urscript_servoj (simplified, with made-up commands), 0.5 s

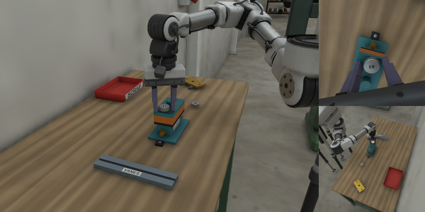R joints 63 109 -78 128 -68 87 129, 597 33 989, 0 0 -100, 88 47 0, 40. Torso joints 611. Base. Camera 347 662 1316, 35 -83 -43, -92 -38 -2
servoj([1.0966, 1.8993, -1.3564, 2.2384, -1.1869, 1.5271, 2.2454])
rq_move(163)
set_torso([0.611])
set_base([0.000, 0.000, 0.0000])

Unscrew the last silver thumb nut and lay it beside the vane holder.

servoj([1.0991, 1.9038, -1.3575, 2.2358, -1.1800, 1.5240, 2.6389])
rq_move(255)
